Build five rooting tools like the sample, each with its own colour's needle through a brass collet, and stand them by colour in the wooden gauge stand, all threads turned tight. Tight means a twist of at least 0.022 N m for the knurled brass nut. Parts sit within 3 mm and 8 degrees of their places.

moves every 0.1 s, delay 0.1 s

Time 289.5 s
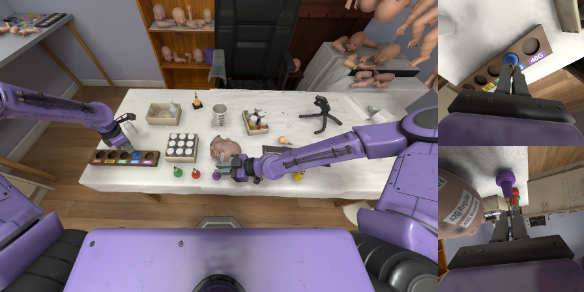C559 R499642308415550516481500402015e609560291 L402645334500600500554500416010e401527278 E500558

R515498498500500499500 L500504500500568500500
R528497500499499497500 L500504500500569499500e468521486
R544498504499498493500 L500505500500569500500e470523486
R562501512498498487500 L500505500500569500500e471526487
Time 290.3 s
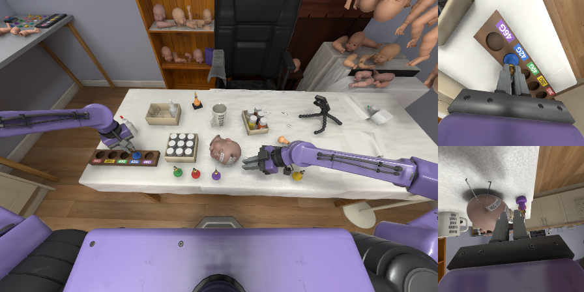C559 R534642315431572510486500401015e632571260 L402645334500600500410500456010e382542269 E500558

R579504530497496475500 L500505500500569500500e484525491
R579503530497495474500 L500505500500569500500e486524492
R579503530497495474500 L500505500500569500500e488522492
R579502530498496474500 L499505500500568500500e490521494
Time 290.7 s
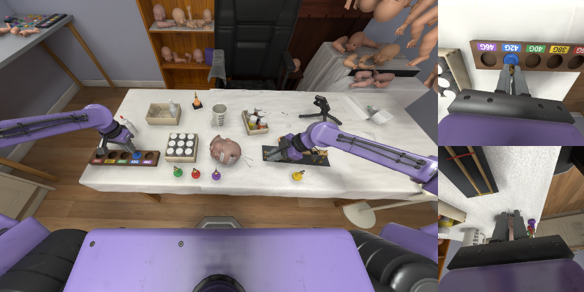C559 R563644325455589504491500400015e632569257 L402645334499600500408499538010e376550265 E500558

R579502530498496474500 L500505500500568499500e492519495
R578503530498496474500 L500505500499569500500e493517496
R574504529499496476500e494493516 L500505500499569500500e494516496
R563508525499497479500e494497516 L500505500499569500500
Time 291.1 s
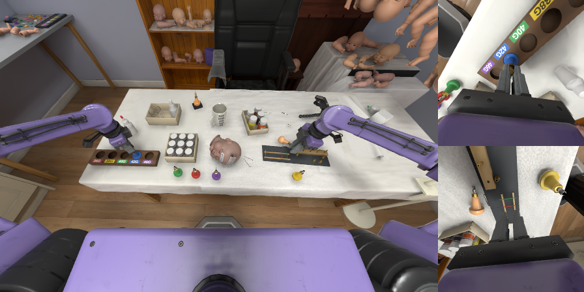C559 R588644334480598501496500400015e631567259 L402645334500600500457499590010e374554264 E500558

R550512520500497483500e494498515 L500505500500569499500
R532514514500498488500 L500505500500569499500
R517513509 L499505499500569500500
R506509505 L499505500500569500500
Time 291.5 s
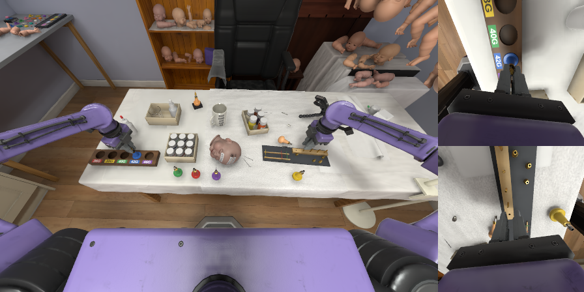C559 R605649339499600499499499400015e629566265 L402645334500600500549500587010e372559262 E500558

L499505500500569500500
L500505500500569500500
L500505499500565500500
L500505499500546500500e498508498
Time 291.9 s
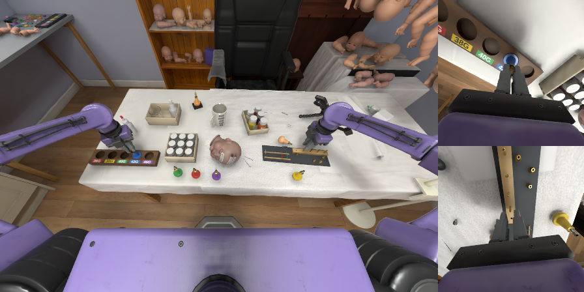C559 R606650340500600500499500400015e629566265 L402645334499600500598501522010e372561262 E500558

hold
L500505500500507499500
hold
hold
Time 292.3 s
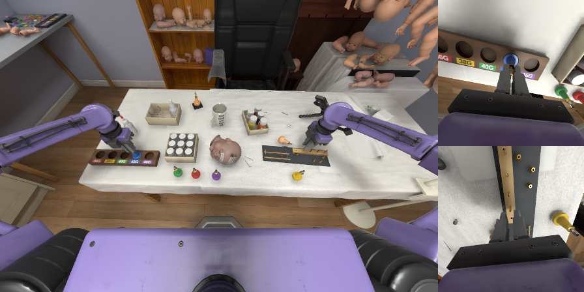C559 R606650340500600500499500400015e629566265 L402645334499600501600501502010e371562261 E500558

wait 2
R499500501
hold
R499500502
hold
R499500501
hold
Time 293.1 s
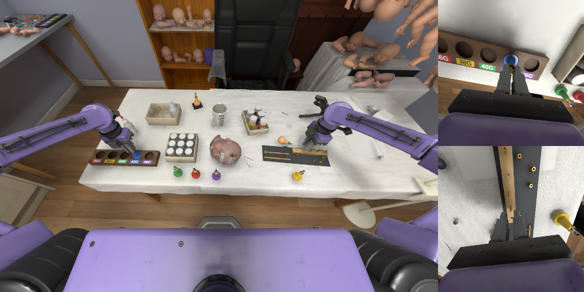C559 R605650340500600500499500400015e629566266 L402645334500600501600500502010e371563261 E500558

hold
R499505501500500499500 L500505499499524500500
R498510501 L500505499499543500500
R498515501 L500505499499541500500
R499515500
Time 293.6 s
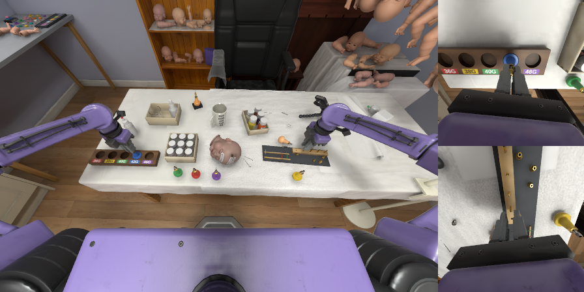C559 R605653340500600500499500400015e628566267 L402645334499600500594501466010e371563261 E500558

R500511500 L499505499500507499500
L499505500500497499510
L499502500500476499508
R499500501500500500486 L499500500499453500500
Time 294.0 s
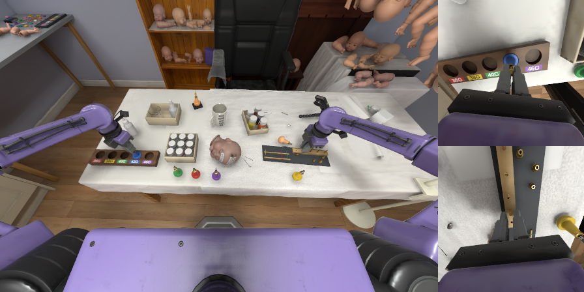C559 R605656340500600500499500400015e628567268 L402645334500600501595500468010e371563261 E500558

L500500500499437500500e501497502
L500500500500432500500
L500500499500431500500
R500498500 L500500500500432500500
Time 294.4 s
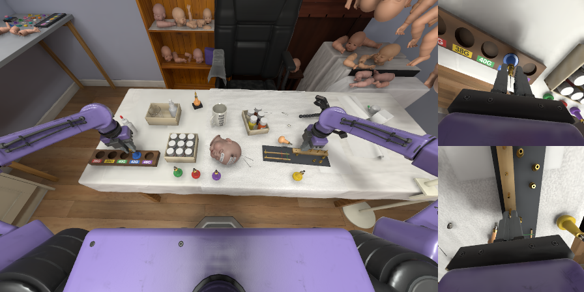C559 R605656340500600500499500400004e628567267 L402645334500600500589500546018e372562261 E500558

R500490500 L500500500500432500500
R499480500 L500500500500432500500
R491467498 L500499500500431500500e502492501
R480458494 L500499500500431500500
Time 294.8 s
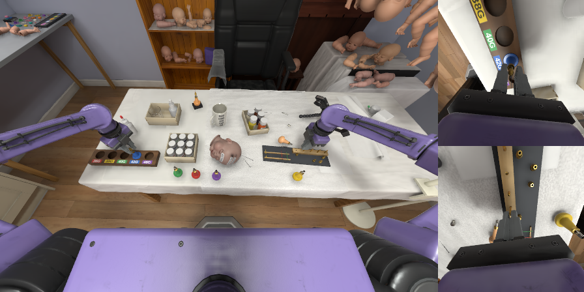C559 R604650340500600500499500400004e629565265 L402645334500600500525500597018e373558261 E500558

R462461489 L500500500500432500500
R446469484e498490502 L500500500500432500500e505488504
R433479480 L500500500500432500500
R428482479 L500500500500432500500e506487505
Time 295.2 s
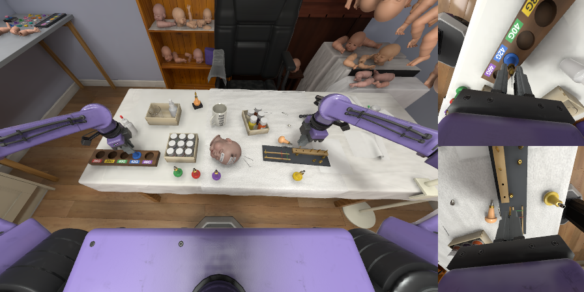C559 R587637335501600500499500400004e628561265 L402645334500600500444500583018e374554263 E500558

R425484478 L500500500500432500500
R425484477e479478528 L500500500500432500500e508483506
R424485477e474477531 L499500500500432500500
R424485477e469476533 L500500500500432500500
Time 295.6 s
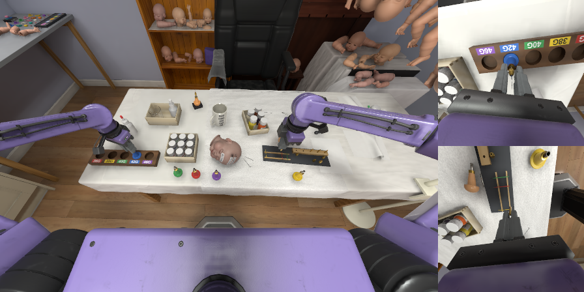C559 R561632328501600500499500400004e621554275 L402645334500600500401500513018e377548265 E500558

R424485478e461474535 L500500500500432500500
R424485478e455473534 L500499500500432500500
R424484478e448474533 L500500500500431499500
R424484478e446475529 L500500500500431499500
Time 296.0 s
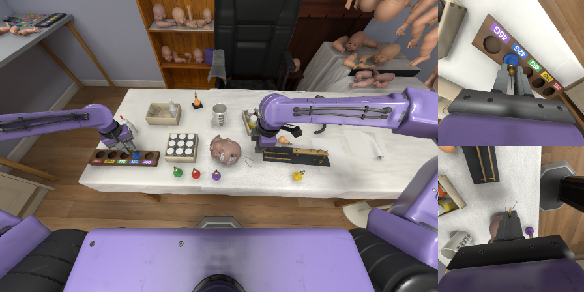C559 R534626320502600500499500400004e606544287 L402645334500600500425500434018e383540269 E500558

R424484477e441478526 L500500500500432500500
R425486478e439482522 L500500500500432500500
R431492480e441488518 L500499500500432500500
R441499483e448495514 L500499500500432500500
